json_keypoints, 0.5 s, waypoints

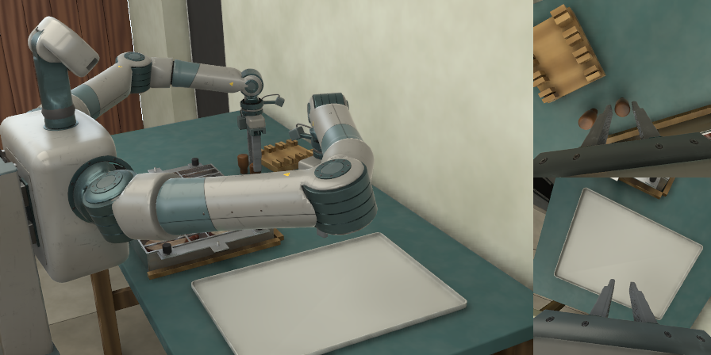R 501 -302 199, 0 0 -100, 99 13 0, 34. L 718 381 61, -1 0 -100, -30 -95 0, 45. Base. Camera -307 -1420 929, 46 79 -40, 85 -53 -5
{"right": {"points": [500.7, -302.7, 319.3, 473.9, -306.0, 199.3, 527.4, -298.8, 199.3]}, "left": {"points": [718.8, 381.4, 180.6, 708.4, 350.2, 60.6, 727.9, 412.7, 60.5]}, "base": [0.0, 0.0, 0.000]}

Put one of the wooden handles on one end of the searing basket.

{"right": {"points": [500.5, -302.8, 319.3, 473.7, -306.1, 199.3, 527.2, -298.9, 199.3]}, "left": {"points": [718.7, 381.6, 160.0, 708.6, 350.3, 40.0, 728.0, 412.9, 40.0]}, "base": [0.0, 0.1, 0.000]}
